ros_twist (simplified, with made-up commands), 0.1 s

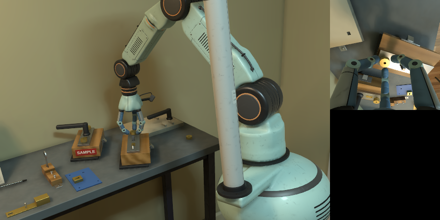R 494 57 86, 0 0 -100, -61 79 0, 31, tips 0 -23 147, 21 12 147, -20 12 147. Base. Camera -555 888 654, 68 -65 -35, -71 -70 -6

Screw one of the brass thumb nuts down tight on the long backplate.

twist: {linear: {x: 0.000, y: -0.001, z: -0.006}, angular: {x: 0.00, y: 0.02, z: 2.09}}
gripper: {position: 0.031}
thumb: {thumb_x: 0.000, thumb_y: 0.000, thumb_z: 0.000}
index: {index_x: 0.000, index_y: 0.000, index_z: 0.000}
middle: {middle_x: 0.000, middle_y: 0.000, middle_z: 0.000}
cmd_vel: {linear: {x: 0.000, y: 0.000}, angular: {z: 0.00}}
